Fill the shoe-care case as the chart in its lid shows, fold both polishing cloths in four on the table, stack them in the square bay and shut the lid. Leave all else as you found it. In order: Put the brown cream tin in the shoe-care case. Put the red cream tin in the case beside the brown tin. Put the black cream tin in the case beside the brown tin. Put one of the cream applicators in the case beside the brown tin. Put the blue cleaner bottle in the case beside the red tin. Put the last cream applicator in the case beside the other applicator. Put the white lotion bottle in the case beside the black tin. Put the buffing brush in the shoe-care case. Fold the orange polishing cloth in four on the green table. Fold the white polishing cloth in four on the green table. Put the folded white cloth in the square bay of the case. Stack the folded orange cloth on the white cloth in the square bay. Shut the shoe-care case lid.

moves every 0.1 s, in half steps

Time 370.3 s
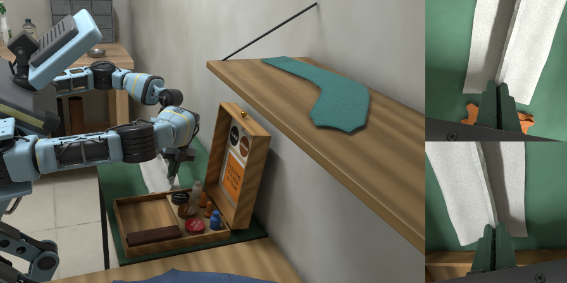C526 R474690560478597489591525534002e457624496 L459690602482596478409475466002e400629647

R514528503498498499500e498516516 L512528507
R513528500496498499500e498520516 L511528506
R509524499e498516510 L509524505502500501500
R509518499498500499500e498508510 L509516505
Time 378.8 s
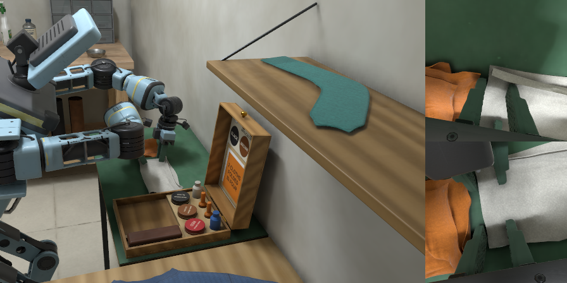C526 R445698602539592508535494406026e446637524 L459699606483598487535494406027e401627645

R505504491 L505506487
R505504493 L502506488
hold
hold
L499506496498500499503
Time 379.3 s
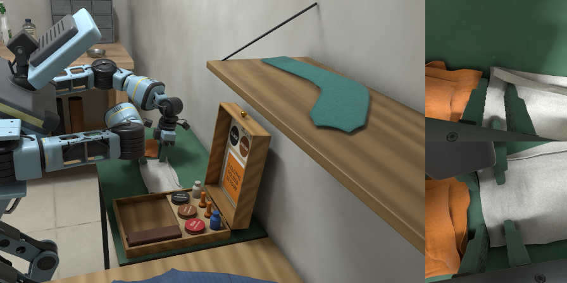C526 R445698601539592508535494406022e446636523 L460699605483598487535494406023e401627645

L498506499498500499507
L497506501
L497508508497500501505
L497508509
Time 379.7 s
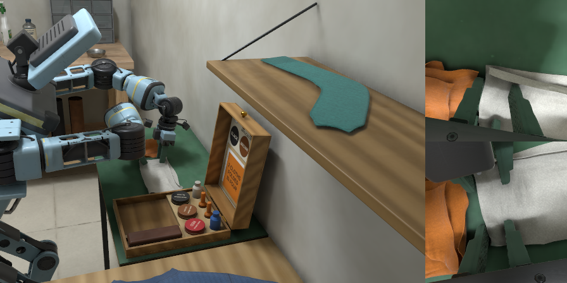C526 R445698600539592508535494406022e446636523 L460699605484598486534493406034e401627645

L496508511499500502506
L495508513
L495508513500498500505
L495508513
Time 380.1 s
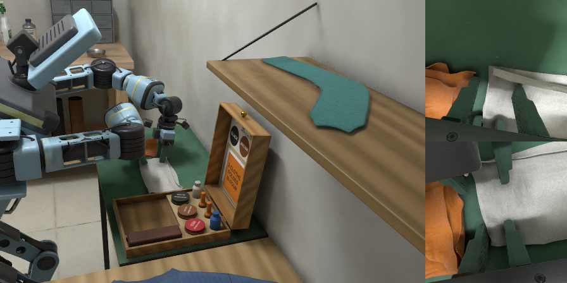C526 R445698600539592508535494406022e446637523 L459698606483598486534492406043e400627647

L496508511
L497508509501500503500
hold
hold
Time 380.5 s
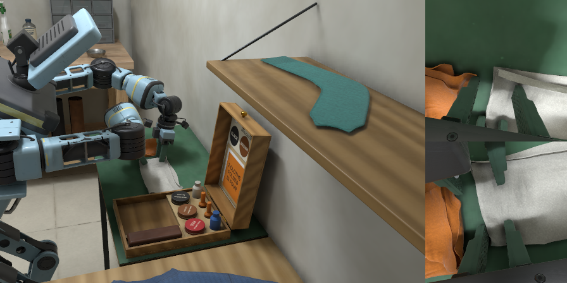C526 R445698600539592508535494406022e446636523 L459698607483598486535493406043e400627647

L499502502
L499496502
L500488500
L501484498500500500493
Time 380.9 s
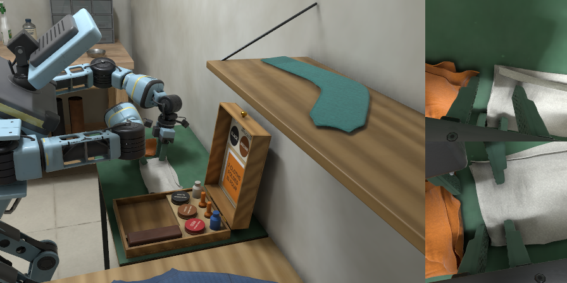C526 R445698600539592508535493406022e447636523 L459697607483598486535493407044e400626647

L502490494
L503498492500500500493
L503500491
L503500491
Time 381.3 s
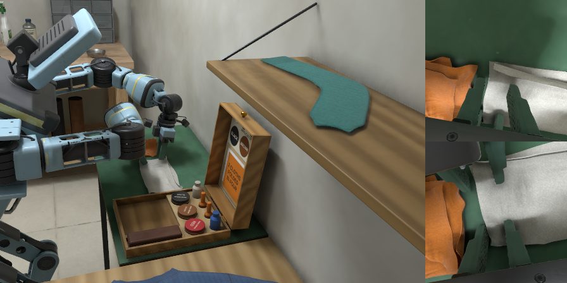C526 R445698600539592508535493406022e447636523 L459696606483598487535493406030e400625646

L504504495
L503508499
hold
hold
hold
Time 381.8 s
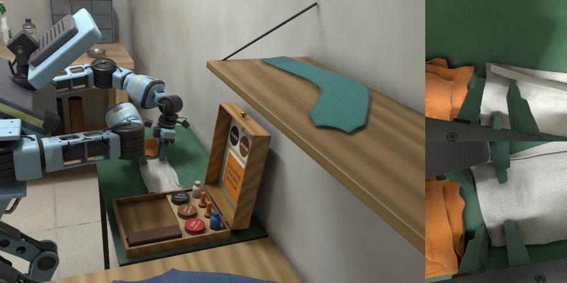C526 R445698600539592508535494406022e447636523 L460697605483598486535493406030e401626646

L499504502
L499510504e500496500
L499514504
L501512503
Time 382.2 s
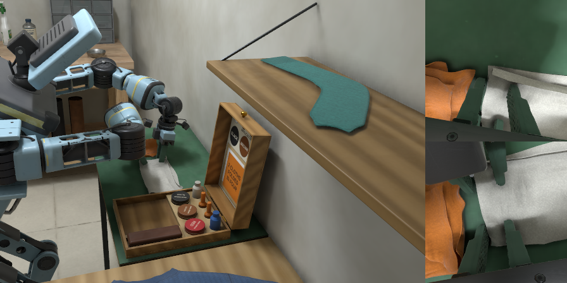C526 R445698600539592508535494406022e447637523 L459699606483598486535493407030e401626646

hold
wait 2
L503506499500500500495
L504506495
L505506493498500499493
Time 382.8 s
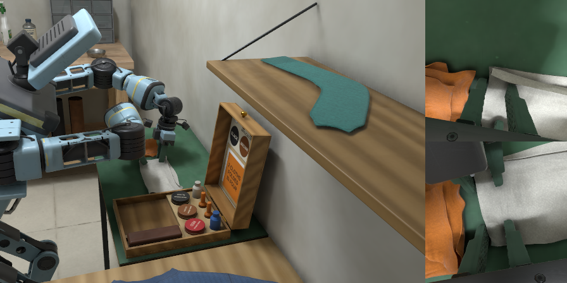C526 R445698600539592508534493406022e447637523 L459699606483598487535493407025e401626645

R503504499499498502495 L503504491498500499493
R503504497 L503504491
R501504496500500500500 L503504492500500500497
hold
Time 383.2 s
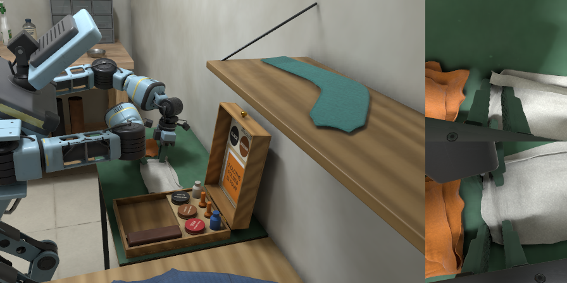C526 R445698600539592508535494407017e447637523 L460699604483598486535493407015e402626645

hold
R501504496499500502495 L501504498500502500497
R502504494 L501504496500502500495
R502506494500500500497 L501506496500500500497
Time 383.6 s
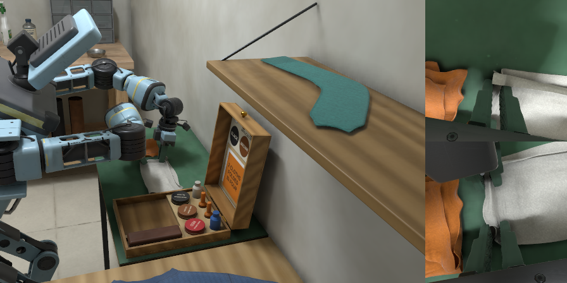C526 R446698600538592508535494407012e447637522 L460699604483598486534493406011e402626644

L501506496500500500497
R502506494498500499497 L501506496
L501506496500500500497
R502506494499500502497
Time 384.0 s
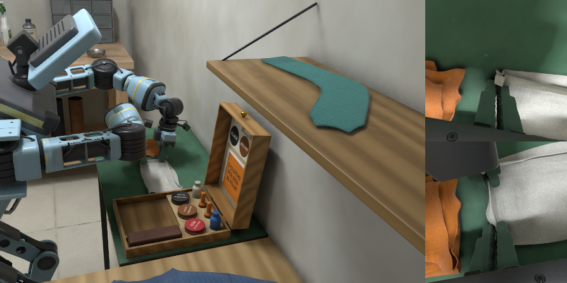C526 R446698599539592508535493407005e447637522 L461699603483598486534493406004e402626644

L501506496
hold
R501506496
L501506498500500500505
R501506496497500501505
